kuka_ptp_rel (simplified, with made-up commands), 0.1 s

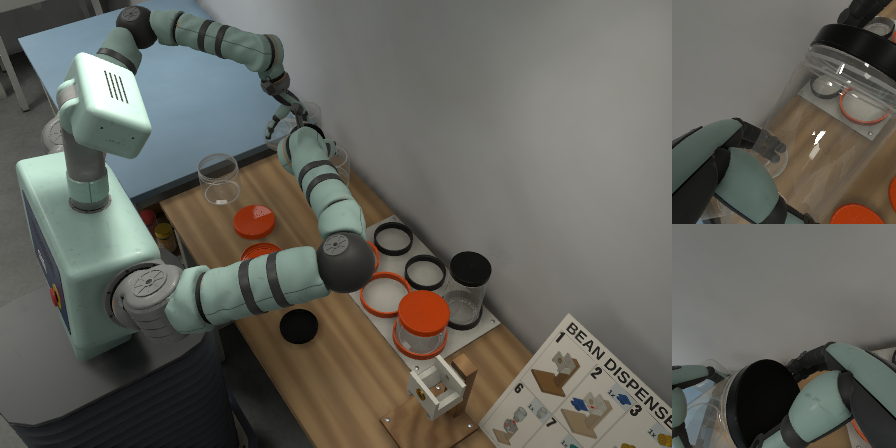R joints 111 60 -82 115 -120 52 -54, 517 26 293, -1 86 -51, 88 -23 -42, 78, tips 12 -7 104, 17 83 105, 3 83 106. L joints 114 66 -90 98 132 -77 69, 521 128 239, -43 -17 -89, -89 23 39, 73, tips 12 5 104, 16 -83 106, 3 -79 106. Torso joints 191. Base. Camera 7 -872 1173, 37 57 -74, 84 -54 0

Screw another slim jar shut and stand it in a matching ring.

R: PTP_REL {A1 0.15, A2 -0.29, A3 0.03, A4 -0.52, A5 0.35, A6 0.04, A7 -0.35}
R: GRIP(62.5)
L: GRIP(58.6)
